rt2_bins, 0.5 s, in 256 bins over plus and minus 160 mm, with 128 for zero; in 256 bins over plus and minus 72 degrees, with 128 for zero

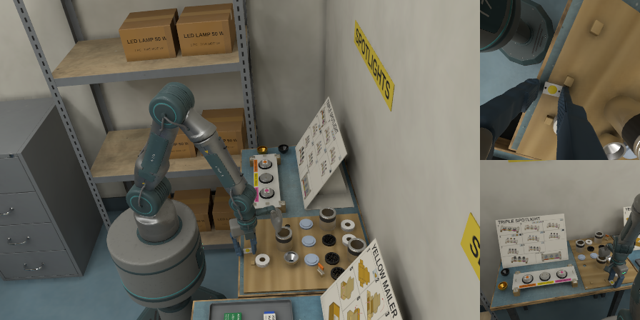R 369 -125 12, 3 1 -100, 100 8 3, 36. Base. Camera 389 -1159 1183, -2 80 -60, 99 -5 -10

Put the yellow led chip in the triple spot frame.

0 124 129 128 130 108 128 162 128 128 128
